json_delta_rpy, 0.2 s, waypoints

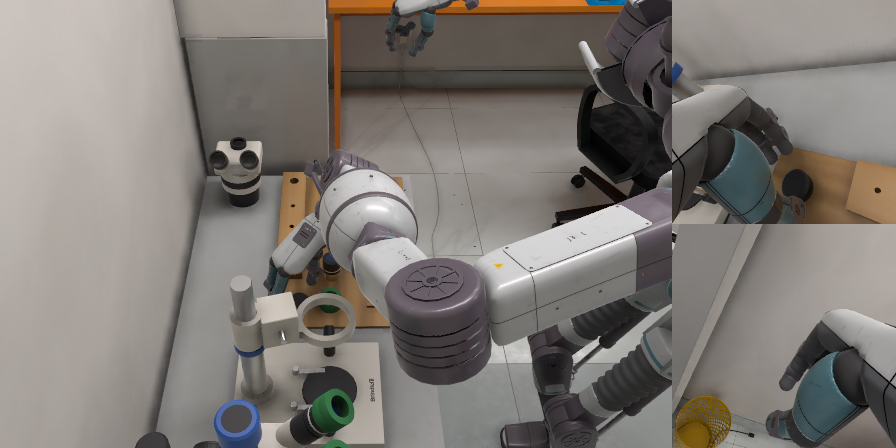R 441 -600 1053, 18 -3 -98, 97 -17 18, 15, tips 22 33 154, 23 83 155, 9 55 93. L 687 45 908, 0 0 -100, -71 -70 0, 51, tips 22 -22 154, 34 -94 154, 9 -94 154. Base. Camera 618 868 1893, 0 -71 -70, -100 1 0

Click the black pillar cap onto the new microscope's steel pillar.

{"right": {"position": {"x": 0.4, "y": 0.0, "z": -0.3}, "thumb": {"thumb_x": -0.1, "thumb_y": 0.1, "thumb_z": 0.0}, "index": {"index_x": -0.2, "index_y": 0.5, "index_z": -0.2}, "middle": {"middle_x": -0.1, "middle_y": 0.1, "middle_z": 0.2}}, "left": {"position": {"x": -0.5, "y": 0.0, "z": -16.0}, "grip": 0.44, "thumb": {"thumb_x": 0.1, "thumb_y": 0.3, "thumb_z": 0.0}, "index": {"index_x": -0.1, "index_y": -0.2, "index_z": 0.3}, "middle": {"middle_x": 0.0, "middle_y": -0.2, "middle_z": 0.1}}, "base": {"forward": 0.0, "left": 0.2, "turn_left": 0.0}}
